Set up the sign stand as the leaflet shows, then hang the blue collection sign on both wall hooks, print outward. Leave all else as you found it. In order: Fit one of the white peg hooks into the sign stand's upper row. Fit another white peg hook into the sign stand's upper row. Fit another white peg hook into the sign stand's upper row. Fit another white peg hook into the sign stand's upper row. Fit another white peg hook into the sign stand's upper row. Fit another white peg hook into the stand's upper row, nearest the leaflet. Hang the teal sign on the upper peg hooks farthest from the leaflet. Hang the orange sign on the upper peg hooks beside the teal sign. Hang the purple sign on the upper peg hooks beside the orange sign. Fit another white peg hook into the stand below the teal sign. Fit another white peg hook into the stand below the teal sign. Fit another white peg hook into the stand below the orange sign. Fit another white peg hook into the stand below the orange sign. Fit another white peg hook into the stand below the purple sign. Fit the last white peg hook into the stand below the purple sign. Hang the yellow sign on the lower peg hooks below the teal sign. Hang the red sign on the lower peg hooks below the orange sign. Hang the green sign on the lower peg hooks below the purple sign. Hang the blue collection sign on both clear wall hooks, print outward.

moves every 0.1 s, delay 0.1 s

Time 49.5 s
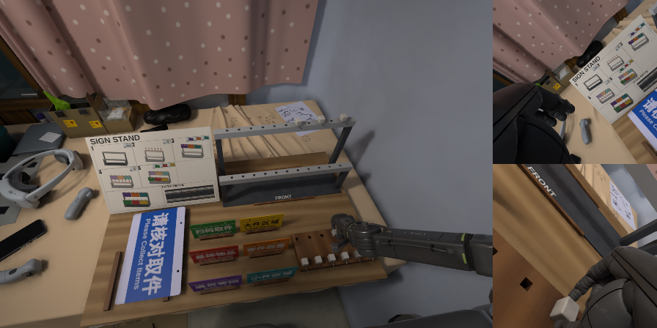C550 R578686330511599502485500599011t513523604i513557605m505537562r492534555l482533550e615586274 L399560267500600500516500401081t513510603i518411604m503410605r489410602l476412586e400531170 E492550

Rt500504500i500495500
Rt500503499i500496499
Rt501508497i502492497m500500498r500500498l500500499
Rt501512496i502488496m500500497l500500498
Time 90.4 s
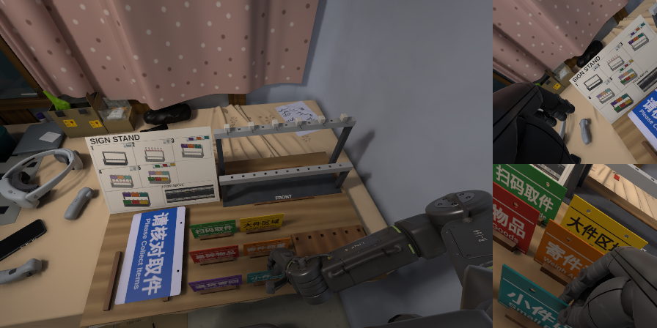C550 R520672294481597483484514598000t513533605i521545606m505546605r492534555l482533550e597590293 L399559267500600500516500401081t513510603i518411604m503410605r489410602l476412586e400531171 E492550

R501478501499500500500t501513496i498495498m500497498r500500498l500500499
R500473503498500500500t502518493i498493497m499495496l500500498
R499465510495500499500t502517493i498492497m499493496r500500497l501500498
R500457519492500499500i498491497m499492496l501500498e507467513
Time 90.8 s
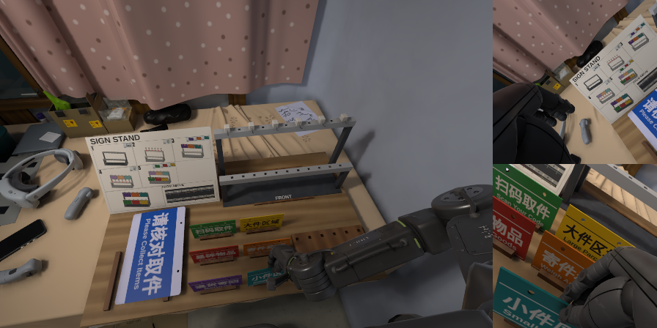C550 R520667294481597483484514598000t512535605i520545606m506546605r492534554l482533550e599587294 L399560267500600500516500401081t513510603i518411604m503410605r489410602l476412586e400531170 E492550

R506453530491500499500r500500498l501500498e512457512
R515454539493500499500r500500498
R526462546497500500500r500500498l500500498
R534470550502500500500
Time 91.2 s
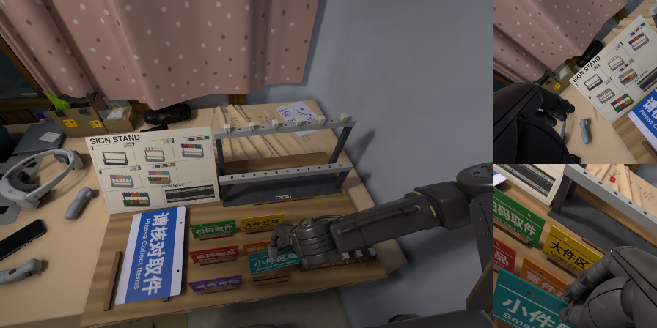C550 R521653301483595475485523596000t512536605i520545606m505546605r492534552l483533547e603574297 L399559267500600500516500401081t513510603i518411604m503410605r489410602l476412586e400531170 E492550

R539476552504500501500r500500498l500500498
R541478553506500501500e522473481
R542478553506500501500
R542479552506500500500r500501498l500501499
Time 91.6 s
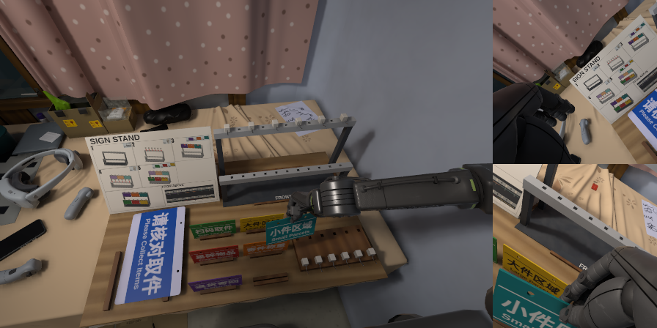C550 R534641322482596476484521597000t512535605i520544606m505546605r492534549l482533545e612562292 L399559267500600500516500401081t513510603i518411604m503410605r489410602l476412586e400531171 E492550

R541479552506500500500
R541479552506500501500
R541478553506500501500
R541478552506500501500r500501499l500501499
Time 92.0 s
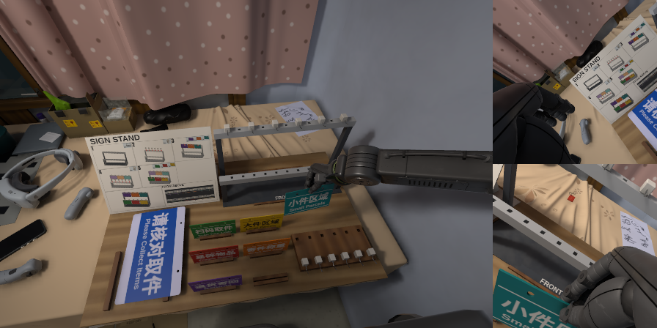C550 R546635339482597482484515598000t512535605i520544606m505546605r492534548l482534544e616556287 L399559267500600500516500401081t513510603i518411604m503410605r489410602l476412586e400531170 E492550

R541479552506501500500
R541479552506501500500e497490506
R540479551506500500500
R537480549506500500500
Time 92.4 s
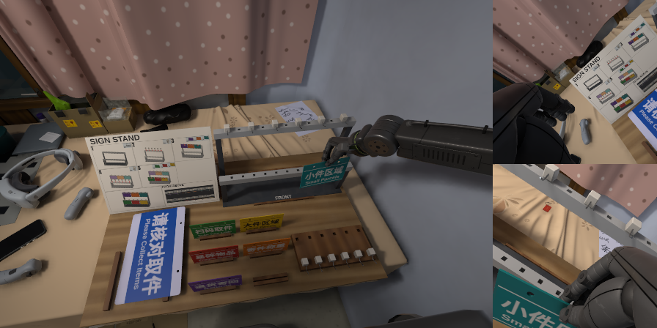C550 R562627361480597489484508598000t512535605i520544606m505546605r492535547l482535543e616553287 L399559267500600500516500401081t513510603i518411604m503410605r489410602l476412586e400531170 E492550

R530483543506500500500
R523488537505500500500
R515492533
R508494531
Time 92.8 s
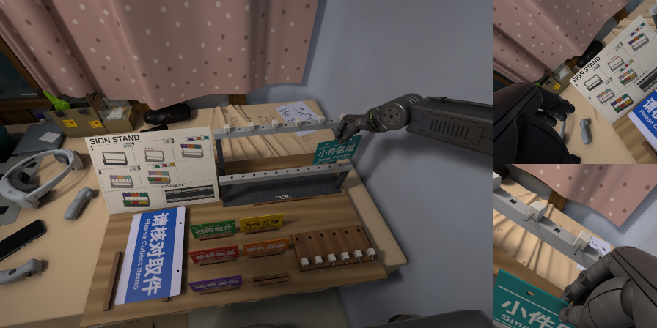C550 R573621377479598495484501599000t512535605i520544606m505546605r492535547l482535543e613553291 L399559267500600500516500401081t513510603i518411604m503410605r489410602l476412586e400531170 E492550

R502497528
R498499523
R497500514
hold
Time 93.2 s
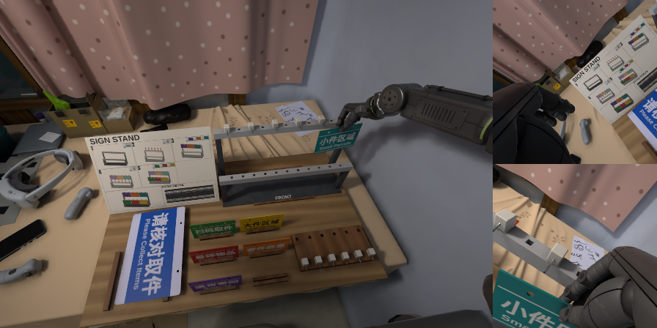C550 R575619387479598496484500599000t512535605i520544606m505546605r492535547l482535543e607555298 L399559266500600500516500401081t513510603i518411604m503410605r489410602l476412586e400531170 E492550

hold
hold
R500499499
hold
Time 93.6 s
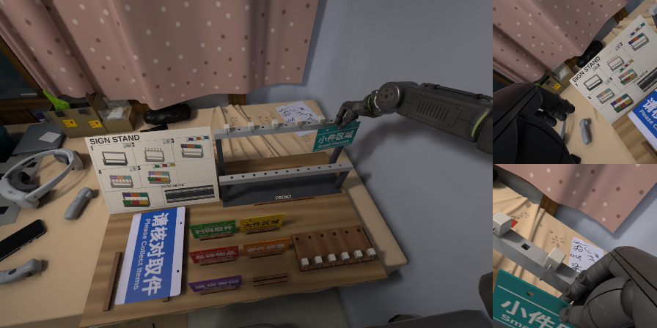C550 R574619390479598496484500599000t512535605i520544606m505546605r492535547l482535543e605555299 L399559266500600500516500401081t513510603i518411604m503410605r489410602l476412586e400531170 E492550

R500499500500501500500
R500499501500503501500t503516494i497491496r499501500
R499498503500506502500
R499498504500508502500
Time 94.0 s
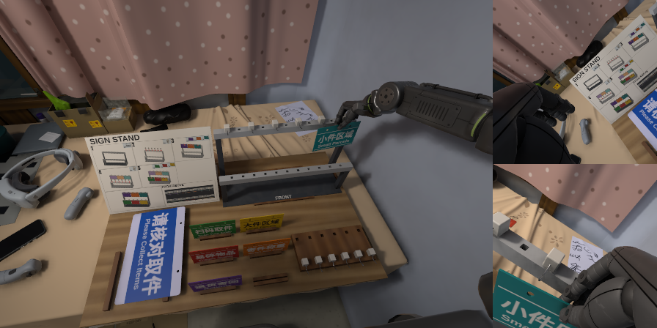C550 R574619390479598497485500599000t512535605i520544606m505546605r492535547l482535543e605555299 L399559266500600500516500401081t513510603i518411604m503410605r489410602l476412586e400531170 E492550

R499499505500507501500
R499499505
R499500505
R499501505
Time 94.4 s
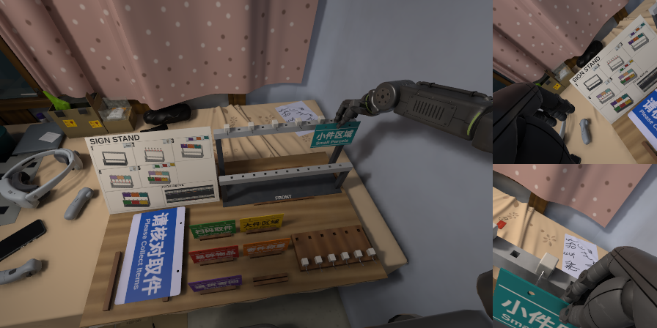C550 R574619392477597498493500600000t512535605i519544606m505546605r491536547l482535543e604555300 L399559266500600500516500401081t513510603i518411604m503410605r489410602l476412586e400531170 E492550

R499502505
R499503505
R499503505
R499502504
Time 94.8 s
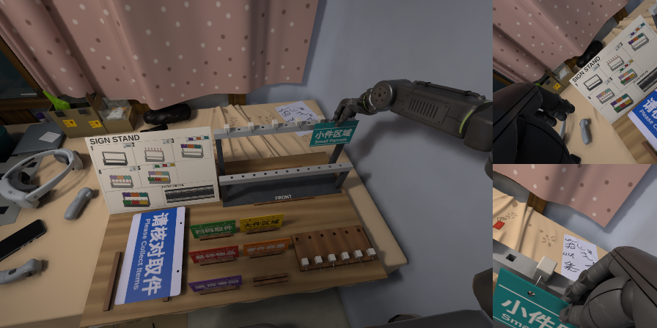C550 R574620394477597498493500600000t512535605i519544606m505546605r491536547l482535543e602556302 L399559266500600500516500401081t513510603i518411604m503410605r489410602l476412586e400531170 E492550

R499502505
hold
R500500502
hold
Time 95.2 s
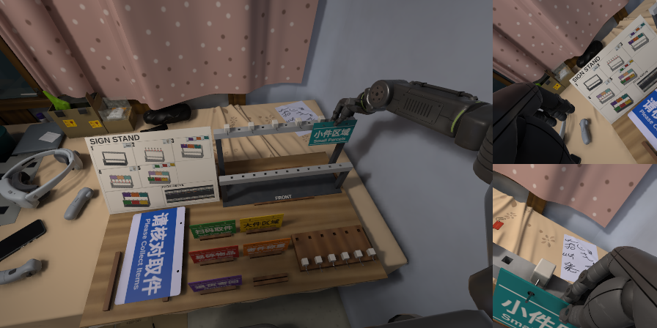C550 R573621396477597498493500600000t512535605i519544606m505546605r491536547l482535543e599557304 L399559266500600500516500401081t513510603i518411604m503410605r489410602l476412586e400531170 E492550

R500499499
Re499498501
hold
hold
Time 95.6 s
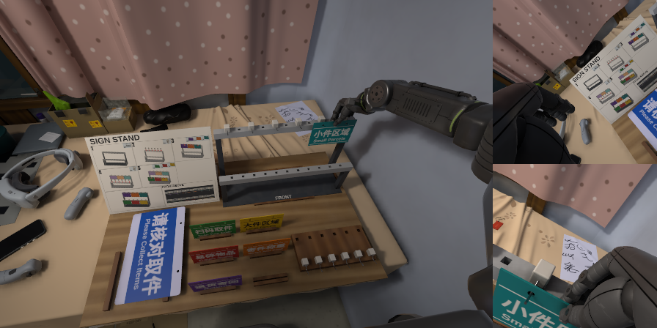C550 R573621397477597498493500600000t512535605i519544606m505546605r491536547l482535543e599558304 L399559266500600500516500401081t513510603i518411604m503410605r489410602l476412586e400531170 E492550

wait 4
R500498498
hold
Rt502515494i499491496
hold
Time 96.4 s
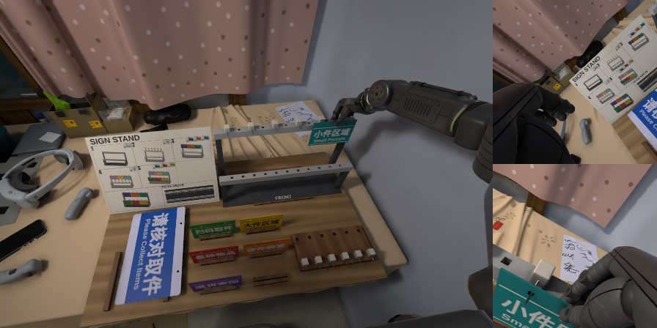C550 R573621396477597498493500600000t512535605i519544606m505546605r491536547l482535543e599557304 L399560266500600500516500401081t513510603i518411604m503410605r489410602l476412586e400531170 E492550

hold
Rt501511496i498494498m500494497
Rt500503499i499499499m500498499
Rt500499500i499501500m500501500
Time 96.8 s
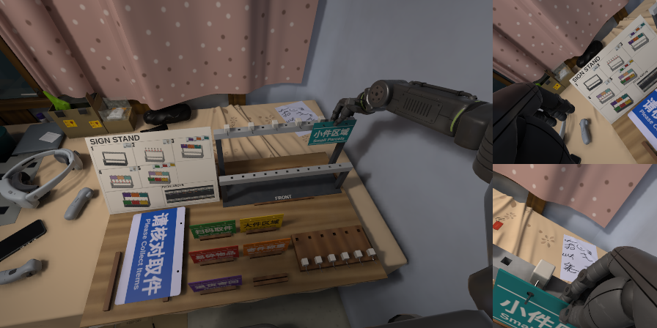C550 R573621396477597498493500600000t512535605i520544606m505546605r491536547l482535543e599557304 L399560266500600500516500401081t513510603i518411604m503410605r489410602l476412586e400531170 E492550

Rt500499500i500501500m500502500
Rt500498500i500502500m500502500
Rt500498500i500503500m500503500
Rt500493500i500506500m500506500r500500501l500500501
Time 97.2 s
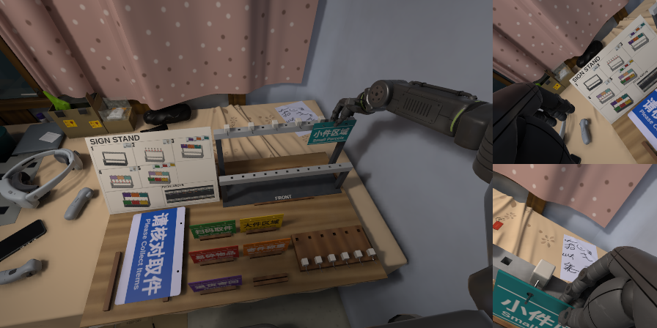C550 R573621396477597498493500600002t512533605i520546606m505548605r491536547l482535543e599557304 L399560266500600500516500401081t513510603i518411604m503410605r489410602l476412586e400531170 E492550

Rt501492500i500507500m500507500r500499504l500498502
Rm500505500r500499503l501498505
Rm500504501r500498505l500499503
Rm500503501r500500503
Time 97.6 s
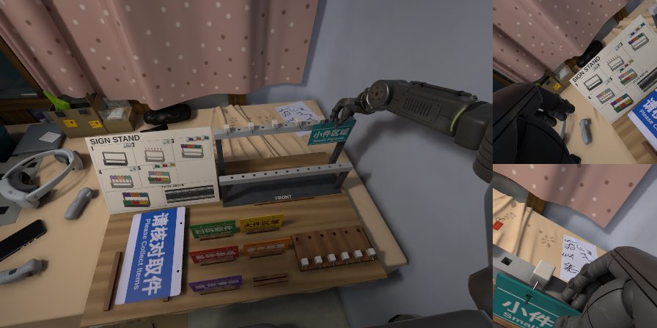C550 R573621397477597498493500600015t513525605i520553605m505553605r491535550l482533546e599557304 L399560266500600500516500401081t513510603i518411604m503410605r489410602l476412586e400531170 E492550

Rm500503501r500501503l500500501
R500498499r500500502
R500491499m500504501r500500502l501500501
R500483497l501500501
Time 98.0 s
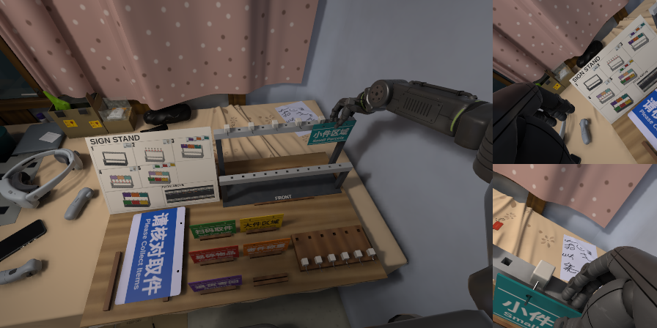C550 R573621397477597498493500600017t513525605i520554606m505554605r491535553l481533547e599557304 L399560266500600500516500401081t513510603i518411604m503410605r489410602l476412586e400531170 E492550

R501477489m500499500r500500501l500500501
R503476478t500498500i500502500m500499500r500499501l500500501
R502486461l500500501e530482472 Le499500502
R497499447
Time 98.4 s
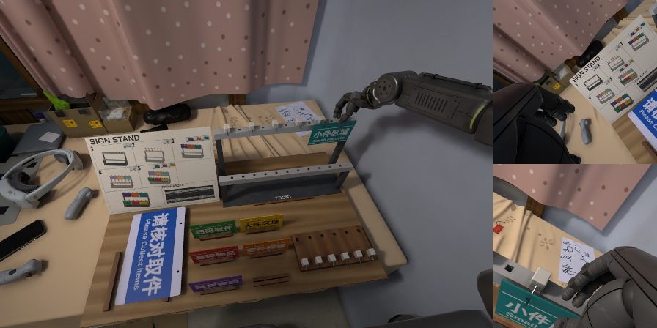C550 R574614392477597499493500600019t513524605i520555605m505556606r491534555l482533549e604553300 L399560266500600500516500401081t513510603i518411604m503410605r489410602l476412586e400531170 E492550

R484512443498499501500
R472522446497498501500
R463528451496498500500
R459530454496498500500
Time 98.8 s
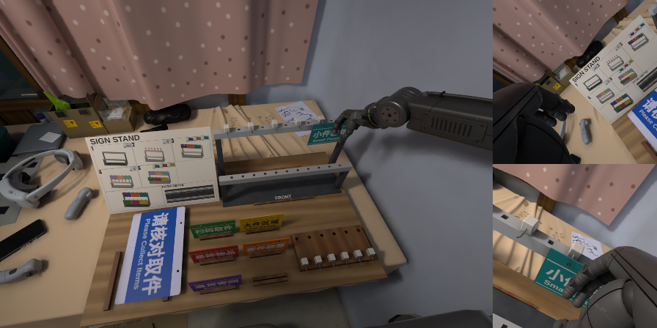C550 R568618374477597497492501600020t513523605i520556606m505556606r491534555l482533549e613550291 L399559267500600500516500401081t513510603i518411604m503410605r489410602l476412586e400531171 E492550

R458530454497498500500
R459529454497498500500
R459529453497498500500e496510505
R459530454497497500500
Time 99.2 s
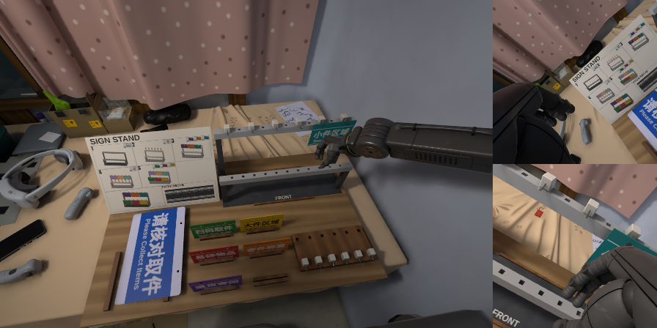C550 R554629357479597493491505599020t513523605i520556606m505556606r491534555l482533549e615553289 L399560267500600500516500401081t513510603i518411604m503410605r489410602l476412586e400531170 E492550

R459530455497497500500
R460530455497498500500
R460529455497498500500
R460529455497498499500
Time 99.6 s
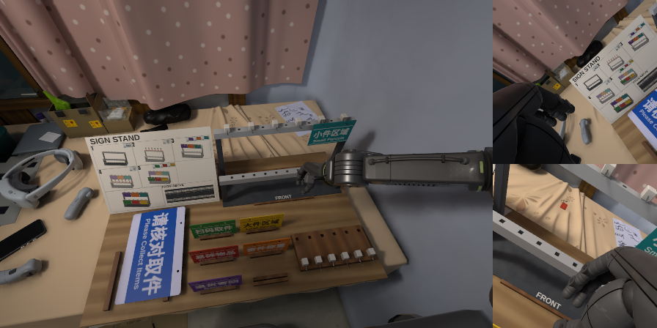C550 R540639341479597489488508599020t513523605i520556606m505556606r491534555l482533549e612558292 L399559267500600500516500401081t513510603i518411604m503410605r489410602l476412586e400531170 E492550

R460530455497498499500
R460529455497498500500e475528517
R462529457497498500500e474528516
R466528462498498500500e472528514
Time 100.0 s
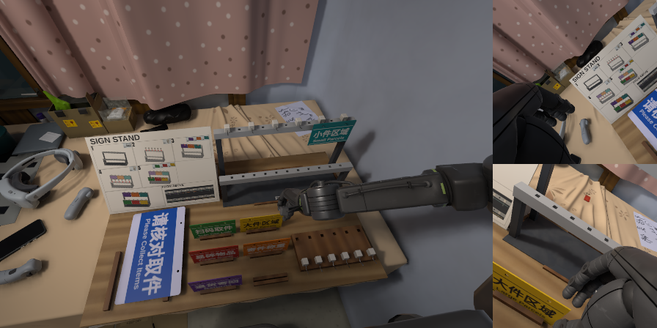C550 R528649327481597486486512598020t513523605i520556606m505556606r491534555l482533549e605568297 L399559267500600500516500401081t513510603i518411604m503410605r489410602l476412586e400531170 E492550

R474530470
R482531479499499500500
R490529487
R496524494
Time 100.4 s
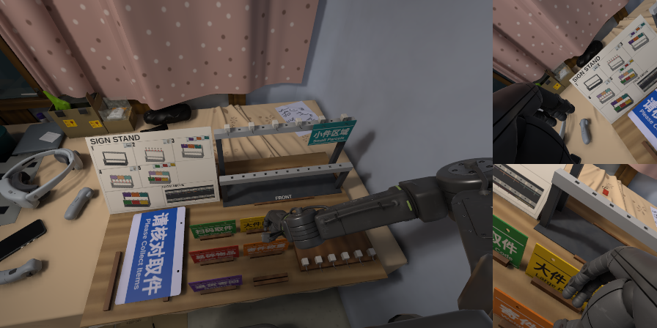C550 R518660316481597483484514598020t513523605i520556606m505556606r491534555l482533549e597578301 L399560267500600500516500401081t513510603i518411604m503410605r489410602l476412586e400531170 E492550

R500514497
R501506498
R501501499
hold
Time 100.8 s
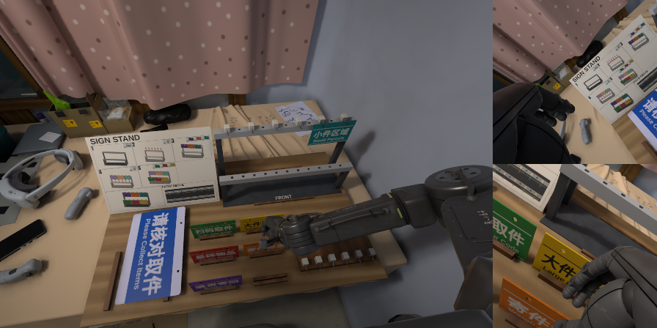C550 R517666314481597483484514598020t513523605i520556606m505556606r491534555l482533549e594582300 L399560267500600500516500401081t513510603i518411604m503410605r489410602l476412586e400531170 E492550

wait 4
R501500500
hold
hold
R501500499
hold
hold
R501503499
R501510499
R501515499
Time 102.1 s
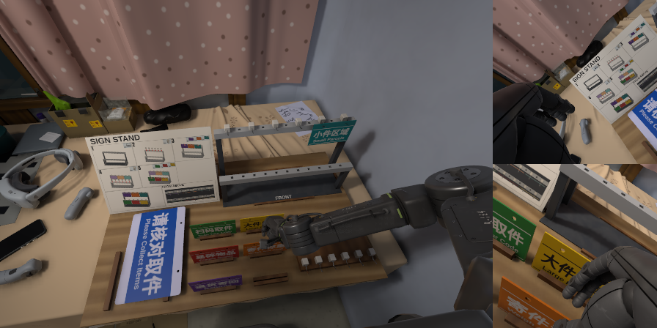C550 R517666315481597483484514598020t513523605i520556606m505556606r491534555l482533549e594582300 L399560267500600500516500401081t513510603i518411604m503410605r489410602l476412586e400531170 E492550

R502518498e494508499
R502514498
R501508499
hold
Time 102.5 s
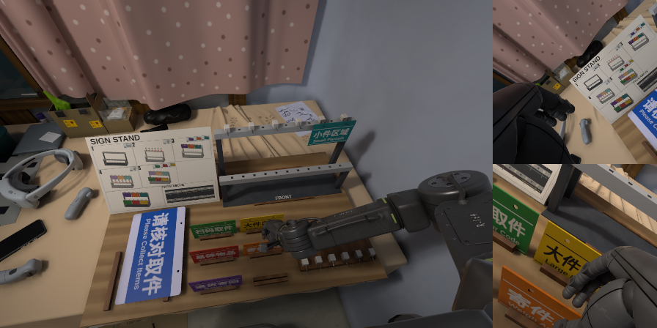C550 R517672315481597483484514598020t513523605i520556606m505556606r491534555l482533549e593585299 L399560267500600500516500401081t513510603i518411604m503410605r489410602l476412586e400531170 E492550

Rt500503500i500499500m500499500l501499501
Rt500507500i500494500m500494500
hold
Rt500507500i500494500m500494500
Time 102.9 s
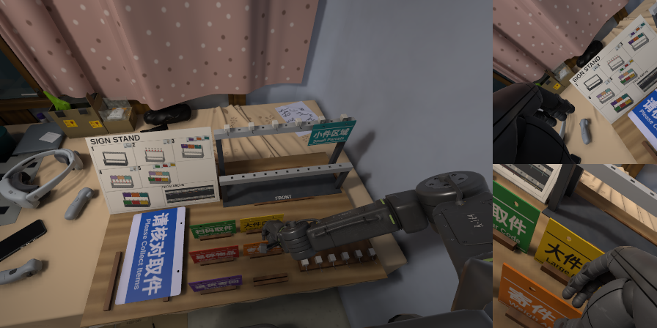C550 R517673315481597483484514598019t513524605i520555606m505555606r491534556l482533550e592586299 L399560267500600500516500401081t513510603i518411604m503410605r489410602l476412586e400531170 E492550

Rt500507500i500494500m500494500
Rt500506500i500494500m500494500
Rt500506499i500494499m500494499
R501495499t500506498i500497499m500497499
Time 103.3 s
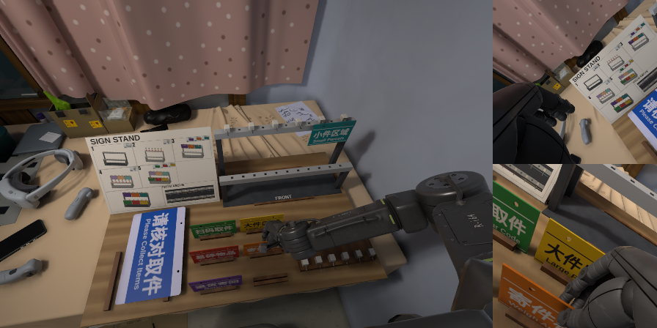C550 R517673315481597483484514598001t513533605i520547606m505547606r491534556l482532550e592586299 L399560267500600500516500401081t513510603i518411604m503410605r489410602l476412586e400531170 E492550

R501488499t501511496i499496498m500496497r500500498l500501499
R501480500t502517493i498494497m499494496l500500498
R500475501499500500500i498493497m499493496r500500497
R500468507496500499500m499492496l501500498
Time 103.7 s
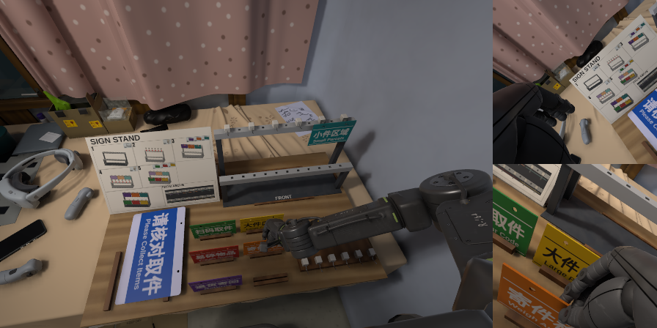C550 R517670315481597483484514598000t513535605i520545605m505545605r491534554l482533549e594584300 L399560267500600500516500401081t513510603i518411604m503410605r489410602l476412586e400531170 E492550

R499460514492500499500i498492497r500500498l501500498e503468513
R501454525491500499500r500500498e503459515
R505450535493500499500r500500498l500500498e505456512
R511452544497500500500e509458506
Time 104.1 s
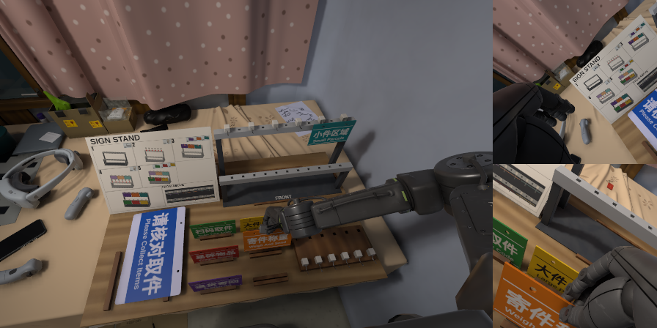C550 R517657319482596477484521597000t513536604i520545605m505545605r492533552l483533547e595574303 L399560267500600500516500401081t513510603i518411604m503410605r489410602l476412586e400531170 E492550

R518457549502500500500r500500498l500500498
R522462552506500501500
R525465554509500501500r500501498l500501498
R525466555510500501500
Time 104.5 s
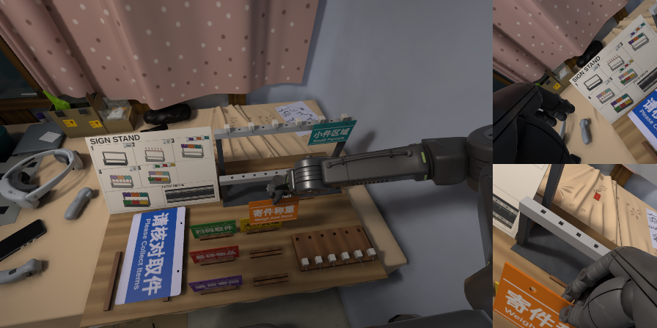C550 R522641336482596476484521597000t513536604i520545605m505545605r492533550l482533545e599561304 L399560266500600500516500401081t513510603i518411604m503410605r489410602l476412586e400531170 E492550

R525466555510500501500e506481497
R525466555509500501500
R524467553509500501500t501514494r500501499l500501499
R521471548508500501500
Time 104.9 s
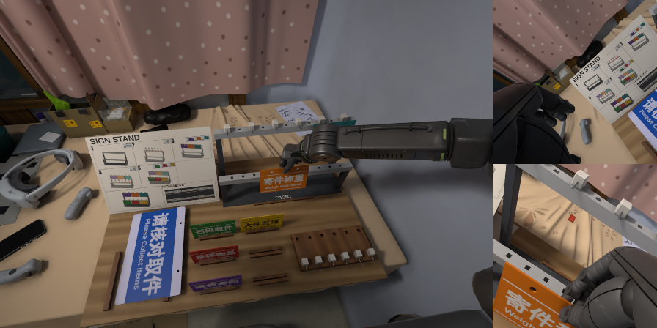C550 R530630356481597487484510598000t513536604i520545605m505545605r492534549l482534544e602555302 L399559266500600500516500401081t513510603i518411604m503410605r489410602l476412586e400531170 E492550

R516477541507501501500
R511484536506501501500
R506489533r500501499
R502493530502500500500e484496513
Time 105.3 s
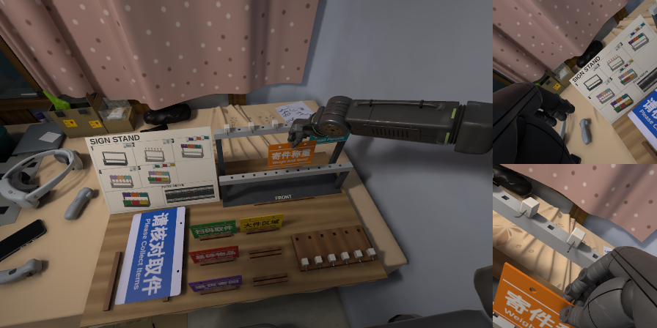C550 R535621372479598495484501599000t512535604i520545605m505545605r492535548l482535543e601552303 L399559266500600500516500401081t513510603i518411604m503410605r489410602l476412586e400531170 E492550

R499496526
R498498519
hold
hold
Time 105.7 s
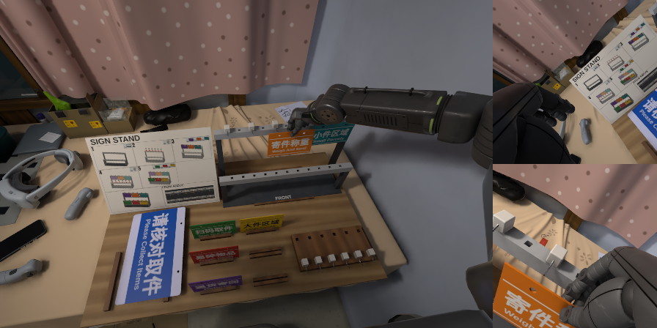C550 R535620382479598496484500599000t512535604i520545605m505545605r492536547l482535543e595552307 L399560266500600500516500401081t513510603i518411604m503410605r489410602l476412586e400531170 E492550

R501499499
hold
hold
R501500500
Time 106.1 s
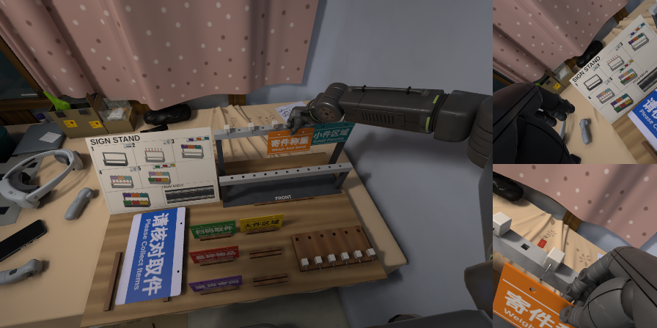C550 R535620383479598497484500599000t512535604i520545605m505545605r492536547l482535543e594552307 L399560266500600500516500401081t513510603i518411604m503410605r489410602l476412586e400531170 E492550

R500500502500499501500
R500500504
R500500505500499502500
R500500505
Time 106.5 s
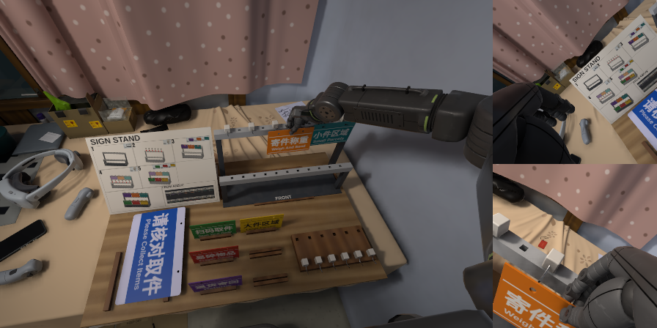C550 R535620384478598496483500599000t512535604i520545605m505545605r492536547l482535543e594552308 L399560266500600500516500401081t513510603i518411604m503410605r489410602l476412586e400531170 E492550

R500499505
R500499505
R499501505
R499502505
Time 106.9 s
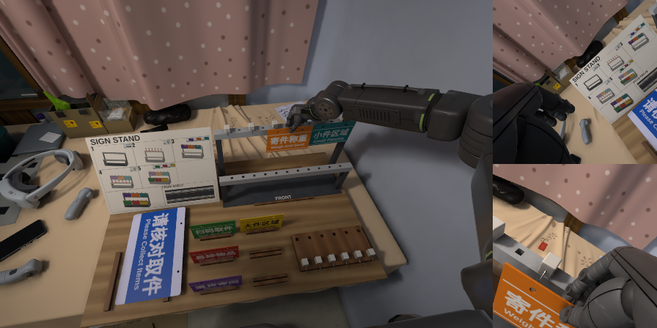C550 R535620387477597496483500598000t512535604i520545605m505545605r492536547l482535543e593553308 L399560266500600500516500401081t513510603i518411604m503410605r489410602l476412586e400531170 E492550

R500503505
R500503505
R500503504
R500502505
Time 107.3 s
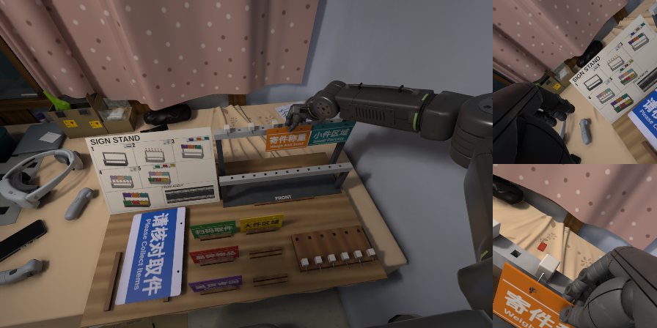C550 R534622389477597496483500599000t512535604i520545605m505545605r492536547l482535543e591554309 L399560266500600500516500401081t513510603i518411604m503410605r489410602l476412586e400531170 E492550

R500501504
hold
hold
hold
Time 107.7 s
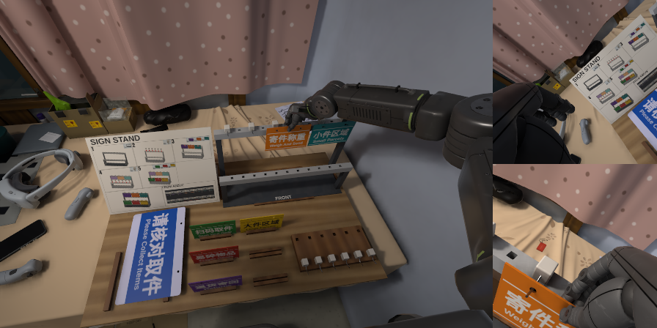C550 R534622390477597496483500599000t512535604i520545605m505545605r492536547l482535543e589555310 L399560266500600500516500401081t513510603i518411604m503410605r489410602l476412586e400531170 E492550

Rt501511496i499494498m500495498
Rt500504499i500498499m500498499
Rt500499500i500501500m500501500
Rt500499500
Rt500499500i500502500m500502500
